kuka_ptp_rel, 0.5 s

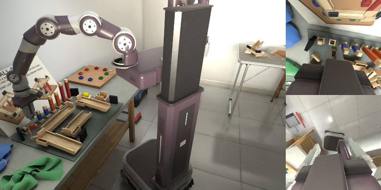R joints 83 8 28 129 0 16 -14, 88 -434 221, 0 0 -100, -93 -35 0, 94. L joints 63 60 19 66 -1 35 -32, 281 627 84, 0 2 -100, 50 -87 -1, 15. Torso joints 727. Base. Camera -701 685 690, 67 -53 -52, -63 -78 0

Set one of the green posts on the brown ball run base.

R: PTP_REL {A1 0.00, A2 -0.06, A3 -0.01, A4 0.05, A5 0.00, A6 0.00, A7 0.00}
L: PTP_REL {A1 -8.84, A2 -17.52, A3 4.69, A4 15.94, A5 -0.15, A6 -3.05, A7 8.98}
L: GRIP(0.2)
